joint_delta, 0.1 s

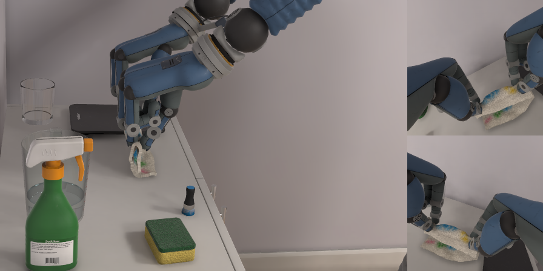R joints 118 32 37 92 -125 -20 100, 853 -208 84, 14 29 -95, 99 -3 14, 0, tips 26 60 198, 30 86 201, 11 72 101, -18 68 90. L joints 127 -26 6 78 -77 -4 104, 857 -66 89, 14 -12 -98, -99 2 -14, 0, tips 26 -58 199, 31 -85 201, 11 -72 101, -19 -69 90. Torso joints 199. Camera 1049 1179 652, -23 -89 -40, -97 21 10

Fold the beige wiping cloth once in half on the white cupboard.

R493535534535437468522500t503525491i505474490m500500500r500500500 L514530551532233454729500t503471490i505528490m500501500r500500500
